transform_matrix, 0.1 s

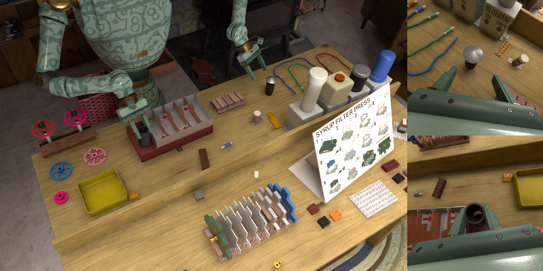R 487 -155 146, 60 9 -80, 14 -99 0, 39. L 378 456 104, 63 25 -73, 37 -93 0, 81. Base. Camera 1328 -373 1185, -54 31 -78, 48 87 1
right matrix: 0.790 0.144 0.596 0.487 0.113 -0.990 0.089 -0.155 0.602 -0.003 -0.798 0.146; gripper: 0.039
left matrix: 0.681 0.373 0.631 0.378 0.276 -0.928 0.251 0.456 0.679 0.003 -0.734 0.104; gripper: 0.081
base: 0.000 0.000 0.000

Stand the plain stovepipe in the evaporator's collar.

right matrix: 0.793 0.136 0.594 0.481 0.111 -0.991 0.079 -0.155 0.599 0.003 -0.801 0.149; gripper: 0.034
left matrix: 0.681 0.373 0.630 0.377 0.275 -0.928 0.251 0.456 0.679 0.003 -0.734 0.105
